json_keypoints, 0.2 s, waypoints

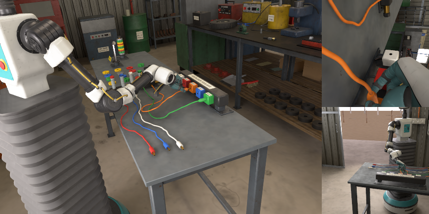R 610 -363 932, 61 -42 -67, 57 82 0, 5, tips 15 32 123, 16 59 125, 7 45 62, -10 43 56, -22 42 50. Base. Camera -476 -1048 1474, 70 55 -44, 58 -81 -9
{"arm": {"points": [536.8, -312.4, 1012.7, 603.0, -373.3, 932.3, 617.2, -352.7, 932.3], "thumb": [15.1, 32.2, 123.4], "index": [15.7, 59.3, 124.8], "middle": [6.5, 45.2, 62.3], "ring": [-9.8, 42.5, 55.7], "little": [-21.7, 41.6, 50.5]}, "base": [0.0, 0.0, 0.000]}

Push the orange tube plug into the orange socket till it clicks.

{"arm": {"points": [542.7, -317.0, 1012.7, 610.2, -375.9, 932.3, 621.6, -359.5, 932.3], "thumb": [16.9, 49.3, 117.7], "index": [18.8, 41.7, 117.9], "middle": [6.5, 45.2, 62.2], "ring": [-10.0, 42.1, 56.1], "little": [-21.3, 41.6, 50.5]}, "base": [-0.1, 0.0, 0.000]}
